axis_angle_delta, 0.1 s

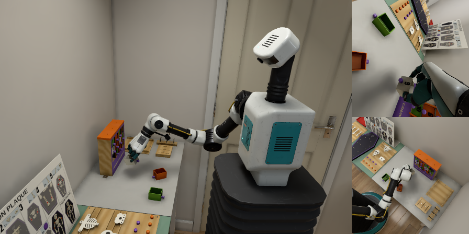R 508 -356 111, 40 -30 -87, 37 92 -15, 24, tips 15 20 124, 16 74 125, 7 45 63, -10 43 56, -22 42 51. Base. Camera 391 795 831, -7 -92 -39, -100 5 5

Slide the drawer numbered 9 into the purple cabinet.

position: 0.8 -0.5 0.1; rotation: 0.19 -0.57 0.80 16.2; gripper: 0.9; thumb: 0.1 1.5 -0.3; index: 0.1 -1.5 -0.3; middle: 0.0 0.0 0.0; ring: 0.0 0.0 0.0; little: 0.1 -0.1 0.0
base: 0.0 0.0 0.0
